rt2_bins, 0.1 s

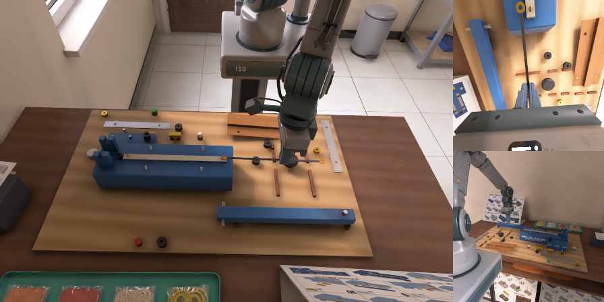R 560 20 115, 0 0 -100, -100 3 0, 4. Base. Camera 978 -125 646, -63 2 -77, 0 100 3

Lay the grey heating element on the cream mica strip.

0 126 108 128 128 128 130 255 128 128 128
